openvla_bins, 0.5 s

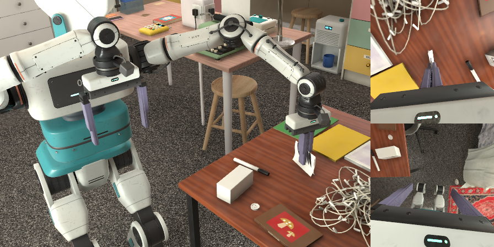R -166 18 1015, 7 86 51, -86 31 -41, 128. L 375 114 1245, 7 86 50, -94 23 -26, 2. Camera 1524, -7 -86 -51

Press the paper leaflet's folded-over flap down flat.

128 128 128 128 128 128 255 112 124 118 128 128 128 124
